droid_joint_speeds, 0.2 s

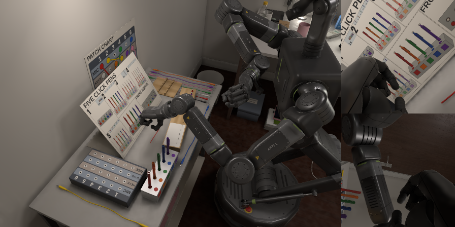R joints 120 5 -102 132 10 -62 45, 343 187 1059, 86 36 -36, -29 93 23, 4, tips 17 33 106, 18 61 108, 6 43 74, -10 40 66, -21 39 60. L joints 56 32 -37 96 30 -76 11, 632 209 900, 27 18 -95, -91 36 -19, 5, tips 18 -32 106, 18 -62 108, 6 -43 74, -10 -41 66, -22 -39 59. Torso joints 228. Base. Camera 441 916 1695, 10 -71 -70, -99 -14 0

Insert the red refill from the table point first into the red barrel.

[0.00, 0.00, 0.00, 0.00, 0.00, 0.00, 0.00, 0.96, 0.000, 0.000, 0.000, 0.000, 0.000, 0.000, 0.000, 0.000, 0.000, 0.000, 0.000, 0.000, 0.000, 0.000, 0.000, -0.03, -0.26, 0.06, -0.36, -0.05, -0.18, 0.41, 0.95, 0.000, 0.000, 0.000, 0.000, 0.000, 0.000, 0.000, 0.000, 0.000, 0.000, 0.000, 0.000, 0.000, 0.000, 0.000, 0.000, 0.000, 0.000, 0.00]
